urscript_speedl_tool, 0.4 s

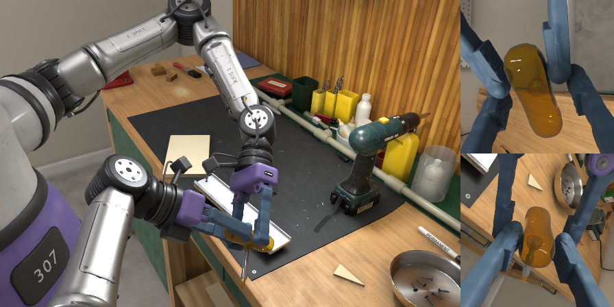R 6 476 484, 79 59 16, 58 -64 -51, 31. L 29 494 489, -11 53 -84, -55 67 49, 55. Camera 1513, 0 55 83, 100 0 0

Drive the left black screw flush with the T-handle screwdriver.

speedl(in_tool([0.000, -0.001, -0.004, 0.01, 0.01, -0.01]), a=5) # right
rq_move(254) # right
speedl(in_tool([0.017, 0.024, -0.138, 0.11, 0.01, -0.05]), a=5) # left
rq_move(114) # left
